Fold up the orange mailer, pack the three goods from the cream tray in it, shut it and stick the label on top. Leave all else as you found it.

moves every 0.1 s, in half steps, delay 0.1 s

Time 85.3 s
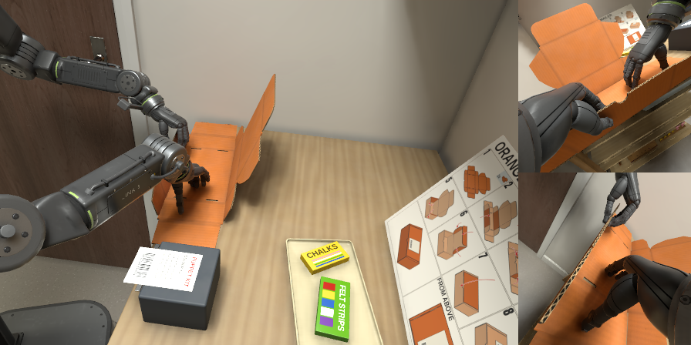C537 R473646419512599497517501598081t513489603i518589604m506587605r489590602l476588585e426592336 L457639456514592464403521515000t512467604i516457604m505458605r489459602l477460592e355595485

R513526503
R503532497m497503501
R503532495m496504501
Rm496505502
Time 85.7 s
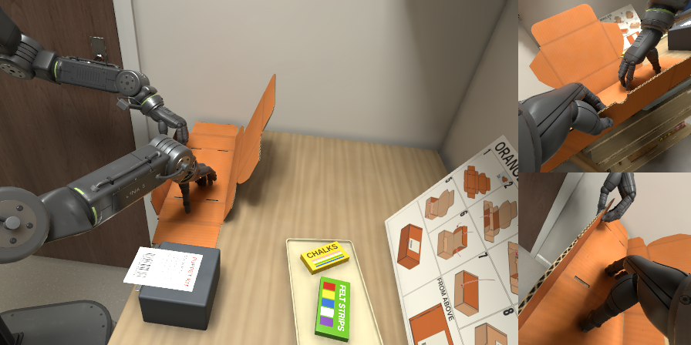C537 R474647420514599499518498598081t513489603i518589604m506586604r489590602l476588585e426592337 L456639456514592464403521515000t511467604i516457604m505458605r489459602l477460592e355595485

Rm495506502 Lt501475487i501512495m499510494r501504498l499501500
Rm495507502
Rm494508502
Li498509496
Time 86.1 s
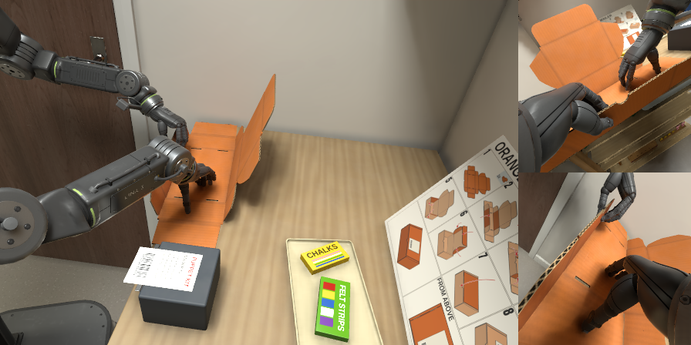C537 R474647420515599500518497598081t512489603i517589604m505586604r489590602l476588585e426592336 L456639456514592464403521515000t512467604i519457605m504458605r489459602l477460592e355595485

Rm494509502
Ri501500500m494509501 Lt500483493i499505498m500506497r501503499
Rt501501501m494510501 Lt500496499i501502500m500502500r500501500
Lt500501500i502500500m500499500r500499500l500499500
Lt500501500i501499500r500499500l500498500
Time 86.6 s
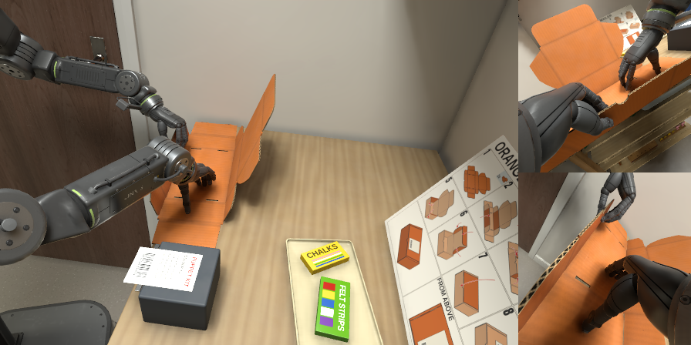C537 R474647420515599500518497598081t512489603i518589604m502590605r489590602l476588585e426592336 L456639456514592464403521515000t512468604i519456605m504457606r489458603l477460592e355595485

Rm497506500 Lt500501499i501498499m500498499r500497500l500497500
Rt501502501i499500500m498502500 Lt500502500i501497500m500497500r500497500l500497500
Lt500506500i500493500m500491500r500494499l499492500
Rt501503501m499499501 Lt501512500i500487501m500486500r500486500l499482500
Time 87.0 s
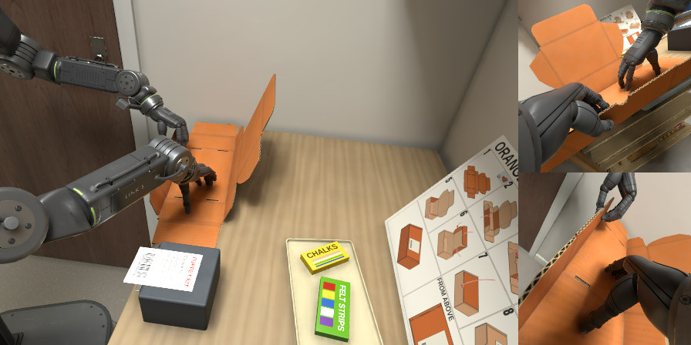C537 R474647420515599499518498598081t512489603i518590604m499596605r489590602l476588585e426592337 L456639456514592464403521515004t512471604i520454605m504455605r489456602l477457592e355595485

Rm500497501 Lt501516500i499483500m500482500r500481500l500478500
Rt502503501i499499500m501496501 Lt501518500i499481500m500481500r500480500l500479500
Rm502495501 Lt500518500i498481500m500484501r501480500l501480499
Rm503494501 Lt500518500i498482500m500482500r501484501l500484498
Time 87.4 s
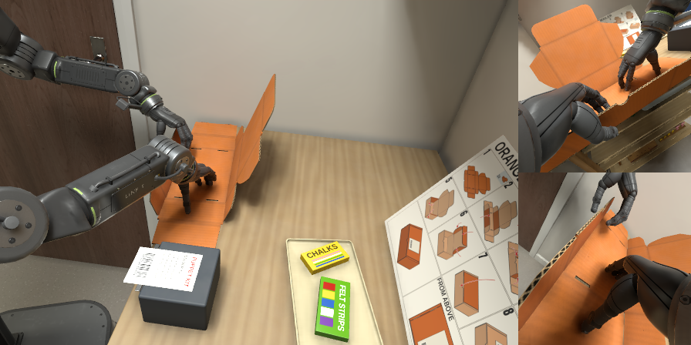C537 R474647420515599499518499598081t512488603i518590604m499596605r489590602l476588585e426592337 L456639456514592464403521515042t513488604i519434605m504434605r489435602l476433592e355595485

Ri499498501m503493502 Lt500516500i499482500m500481500r501480500l501486496
Rm504491502 Lt500514499m500483500l501490496
Rt501505502m504490502 Lr500490499l500493496
Rm504489502 Li500497499r500495499l499495497
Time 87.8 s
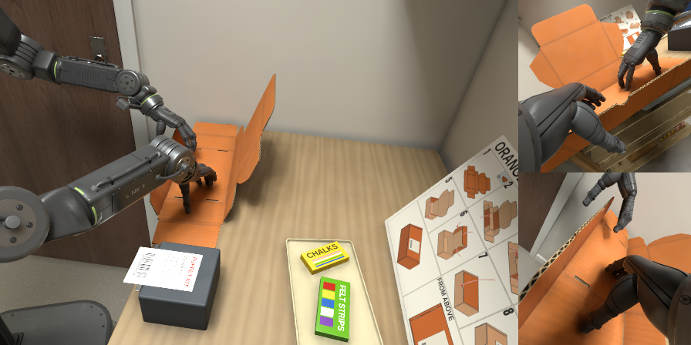C537 R474647420514599499518499598081t513488603i518590604m500595604r489590602l476588585e426592337 L456639456514592464403521515081t512508604i518413605m503412606r490414603l477417588e355595485

Rt501506502i499498500m505488502
Rt501506502m505487502 Ll499496498
Rm505487502
Rt501507502m505487502
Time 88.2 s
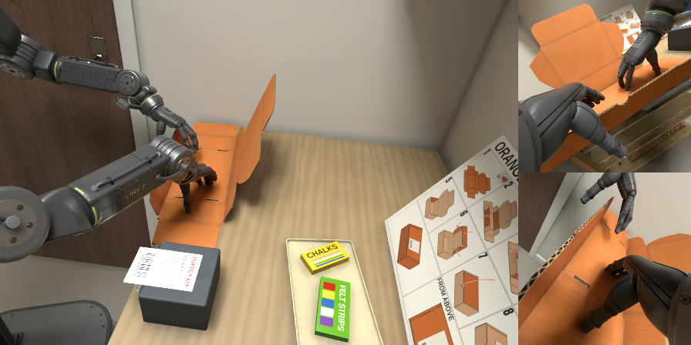C537 R474647420514599499518498598081t513488603i518590604m501594604r489590602l476588585e426592337 L456639456514592464403521515081t512510603i518412605m503410606r490410602l477414587e355595485

Rt500507502i498496501m505486502
Ri498494502m505486503
Rt500508503i497492503m505485503
Rt500509503i497491503
